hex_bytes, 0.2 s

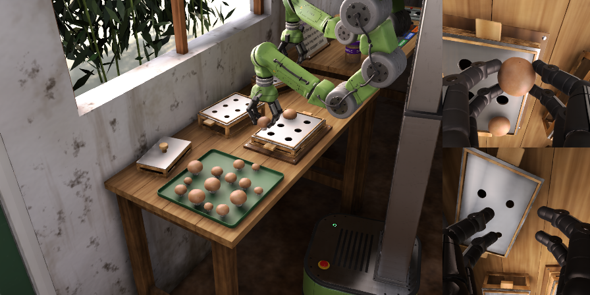R 270 829 1993, 0 100 -1, 81 -1 -59, 54, tips 18 -35 146, 18 35 146, -18 34 146, -18 -35 146. L 112 856 1510, -1 100 0, -88 -1 47, 37, tips 19 27 146, 18 -26 146, -18 -25 146, -18 25 146. Base. Camera 960, -3 54 84, 100 5 0

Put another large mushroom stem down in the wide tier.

80080080080080080092280080080080080080080080080080080080061C69D8187F07F9877D37800800800800800800800800800800800800800800800
